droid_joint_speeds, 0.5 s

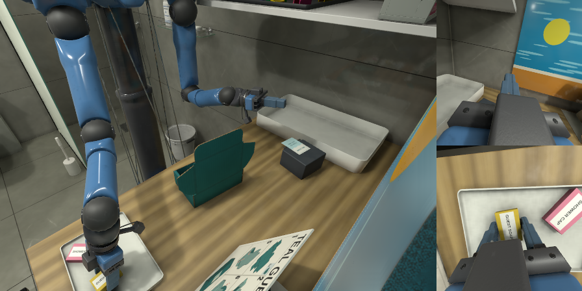R joints 16 34 62 -14 -89 63, 618 -427 21, 4 -26 -97, -98 -19 1, 52. L joints -3 -5 120 -52 -26 46, 597 269 292, 94 30 13, 30 -95 0, 0. Torso joints 770. Base. Camera 1010 -358 668, -61 50 -62, 63 77 0

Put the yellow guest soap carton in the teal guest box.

[0.00, -0.01, 0.02, 0.00, 0.00, 0.00, 0.53, 0.00, 0.00, 0.00, 0.00, 0.00, 0.00, 0.96, 0.000, 0.000, 0.000, 0.000]
